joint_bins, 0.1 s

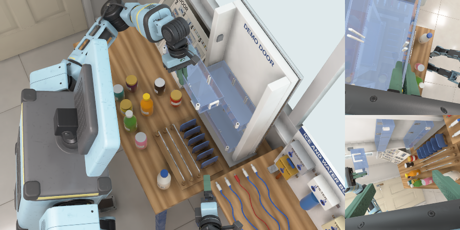R joints 85 65 -49 111 124 -59 42, 474 -191 423, 19 87 -46, 6 -48 -88, 110. L joints 126 50 -73 101 114 -95 -15, 463 202 483, 10 -36 -93, -96 -28 0, 4. Torso joints 461. Base. Camera 253 -499 1712, 11 42 -90, 98 -18 4

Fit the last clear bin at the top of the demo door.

129 128 128 128 128 128 129 255 135 114 126 110 128 125 125 0 127 128 128 128
